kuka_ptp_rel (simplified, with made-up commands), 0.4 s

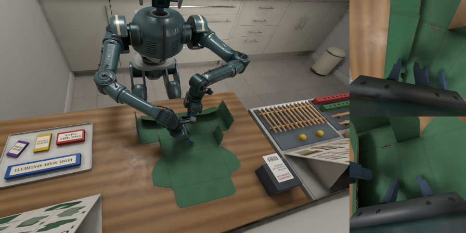R joints 80 17 -89 64 -71 56 -49, 569 36 19, 4 61 -79, 100 -5 2, 48. L joints 86 25 -86 95 84 -92 -22, 470 70 53, 4 0 -100, 100 -2 4, 32. Torso joints 243. Base. Camera 957 -220 712, -59 25 -77, 27 96 10

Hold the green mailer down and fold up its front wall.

R: PTP_REL {A1 -0.07, A2 -0.21, A3 0.07, A4 -0.50, A5 0.16, A6 0.18, A7 -0.30}
R: GRIP(50.5)
L: PTP_REL {A1 -1.73, A2 -0.59, A3 -0.89, A4 -2.09, A5 -1.55, A6 1.69, A7 -1.34}
L: GRIP(30.1)
